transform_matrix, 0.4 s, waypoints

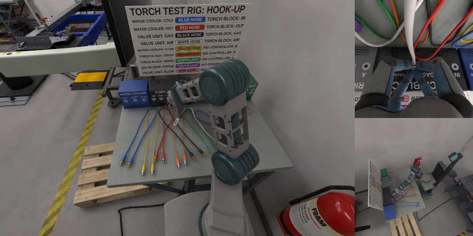R 697 98 89, 73 3 -69, 46 72 51, 9, tips 0 -19 155, 19 0 156, 0 9 152, -10 0 153. Base. Head -6 49. Camera 18 155 688, 66 -7 -75, -10 -100 0
matrix: -0.514 0.458 0.725 0.697 0.688 0.725 0.030 0.098 -0.512 0.515 -0.688 0.089; gripper: 0.009; thumb: 0.000 -0.019 0.155; index: 0.019 0.000 0.156; middle: 0.000 0.009 0.152; ring: -0.010 0.000 0.153
base: 0.000 0.000 0.000
head: -0.100 0.849

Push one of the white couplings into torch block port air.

matrix: -0.513 0.457 0.727 0.700 0.689 0.725 0.030 0.099 -0.513 0.516 -0.686 0.089; gripper: 0.000; thumb: 0.000 0.001 0.144; index: -0.013 0.000 0.134; middle: 0.000 -0.013 0.136; ring: 0.013 0.000 0.136
head: -0.101 0.849
